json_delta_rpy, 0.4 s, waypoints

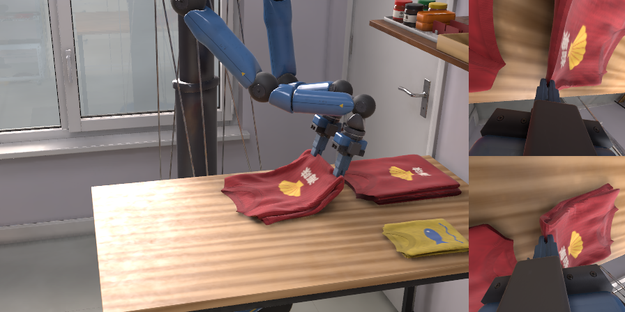R 576 -43 109, -12 -28 -95, -48 -82 30, 5. L 426 39 109, -16 -31 -94, -47 -81 34, 5. Base. Camera 1601 -1610 944, -63 67 -39, 72 69 1

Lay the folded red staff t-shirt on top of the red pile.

{"right": {"position": {"x": -0.2, "y": -0.4, "z": -0.2}, "grip": 0.00}, "left": {"position": {"x": -0.9, "y": -1.1, "z": -0.3}, "rotation": {"roll": 0.1, "pitch": 0.0, "yaw": -0.1}, "grip": 0.07}, "base": {"forward": -0.1, "left": -0.1, "turn_left": 0.0}}
